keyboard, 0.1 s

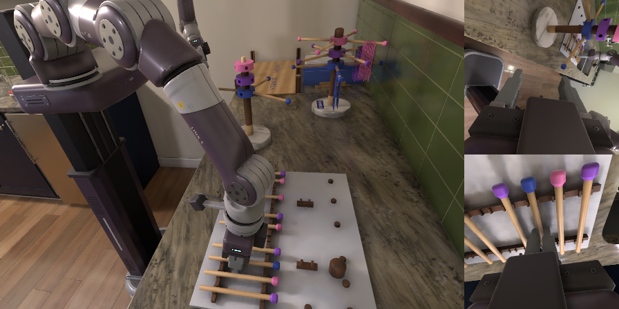R -44 481 317, -18 98 5, -21 1 -98, 8. L -137 304 1033, 28 64 -71, 3 -75 -67, 66. Base. Camera 508, -6 57 82, 99 11 0

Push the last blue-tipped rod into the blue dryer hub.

R> r4 x8
